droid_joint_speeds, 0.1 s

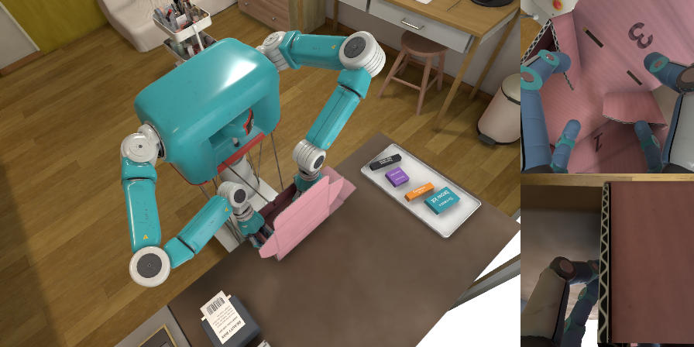R joints 65 47 -81 134 39 -93 58, 375 -155 781, 46 -2 -89, 65 69 32, 12, tips 0 -9 121, 16 0 120, 0 17 120, -10 0 121. L joints 111 33 -107 107 104 -56 -5, 386 54 838, 0 -1 -100, 4 100 -1, 86, tips 0 50 123, 50 0 123, 0 -49 123, -50 0 123. Torso joints 363. Base. Camera 741 -309 1739, -49 28 -82, 66 74 -14

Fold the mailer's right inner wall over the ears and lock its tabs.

[0.00, 0.00, 0.00, 0.00, 0.00, 0.00, 0.00, 1.00, 0.000, 0.000, 0.000, 0.000, 0.000, 0.000, -0.005, 0.015, 0.009, 0.000, 0.000, 0.000, 0.00, 0.00, 0.00, 0.00, 0.00, 0.00, 0.00, 0.32, 0.000, 0.000, 0.000, -0.001, 0.000, -0.009, 0.000, 0.000, 0.000, 0.000, 0.000, 0.000, 0.000, 0.000, 0.000, 0.00]
